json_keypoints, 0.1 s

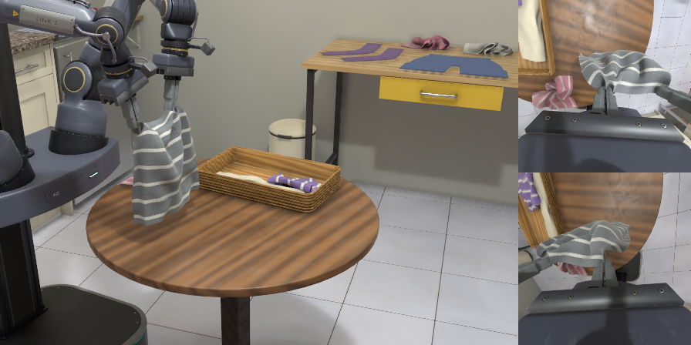R 418 -57 283, 0 24 -97, -1 -97 -24, 2. L 422 80 284, 0 -25 -97, -1 -97 25, 2. Camera 1275 -1134 731, -42 82 -39, 89 45 0
{"right": {"points": [417.9, -86.2, 399.8, 418.3, -46.4, 286.1, 418.0, -67.8, 280.7]}, "left": {"points": [422.5, 109.7, 400.3, 422.1, 69.5, 286.7, 422.4, 90.9, 281.3]}}

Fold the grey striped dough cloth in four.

{"right": {"points": [418.9, -87.2, 407.2, 419.0, -48.3, 293.2, 419.0, -67.7, 288.4]}, "left": {"points": [420.2, 109.3, 407.7, 420.1, 70.1, 293.8, 420.2, 89.5, 288.9]}}
